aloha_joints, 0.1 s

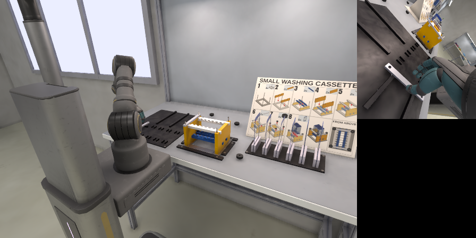R joints -37 41 21 86 -33 90 157, 358 260 53, 0 0 -100, 0 -100 0, 31, tips 13 18 104, 18 61 105, 4 61 105. Torso joints 515. Base. Camera -356 -546 502, 74 55 -40, 56 -82 -8
[-0.642, 0.714, 0.364, 1.503, -0.569, 1.568, 2.742, 0.38, 0.013, 0.018, 0.104, 0.018, 0.061, 0.105, 0.004, 0.061, 0.105, 0.515, 0.000, 0.000, 0.000]

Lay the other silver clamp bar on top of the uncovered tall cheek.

[-0.643, 0.729, 0.360, 1.513, -0.573, 1.546, 2.751, 0.38, 0.013, 0.018, 0.104, 0.018, 0.061, 0.105, 0.004, 0.062, 0.105, 0.515, 0.000, 0.000, 0.000]
